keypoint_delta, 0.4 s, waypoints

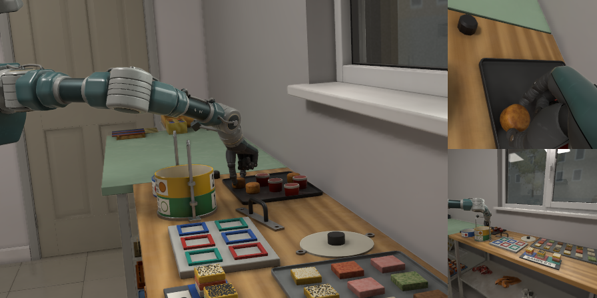R 16 398 1640, -3 100 2, 48 0 88, 19, tips 15 23 124, 15 70 126, 6 44 69, -10 41 61, -21 40 55. Base. Camera 1272, -1 18 98, 100 7 0

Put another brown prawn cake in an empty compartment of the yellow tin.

R471378473507500514493500487t500504499i500496499m500500500r500500500l500500500 B500500500
